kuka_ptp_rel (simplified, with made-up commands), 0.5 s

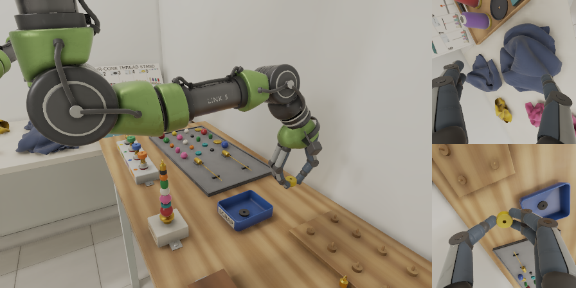R joints 38 -5 100 -10 -57 -163, 403 -488 95, 0 1 -100, -62 79 1, 19, tips 0 -19 145, 12 16 146, -12 17 146. L joints 28 8 94 -6 -108 -8, 521 466 149, 49 27 -83, -80 -25 -55, 126, tips 0 75 145, 12 -74 147, -12 -74 147. Torso joints 812. Base. Camera -157 -542 419, 84 37 -40, 41 -91 1

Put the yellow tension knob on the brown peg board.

R: PTP_REL {A1 10.96, A2 10.81, A3 -13.94, A4 -3.39, A5 2.15, A6 5.43}
R: GRIP(3.6)
